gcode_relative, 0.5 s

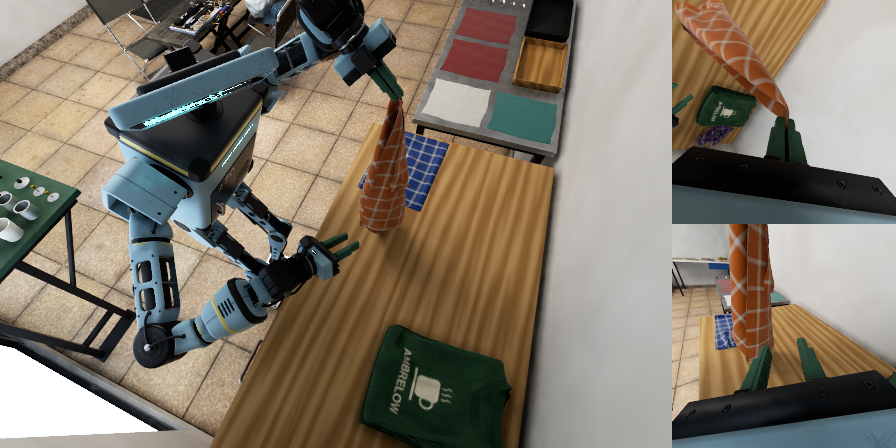R 537 -124 1076, 51 83 -24, 85 -43 30, 37. L 570 62 1403, 70 -1 -72, 67 38 64, 2. Base. Camera 697 -492 1852, -24 45 -86, 92 38 -5

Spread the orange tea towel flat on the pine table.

T2 G91 G1 X0.0 Y0.0 Z0.0 A0.0 B0.0 C0.0 S0.8
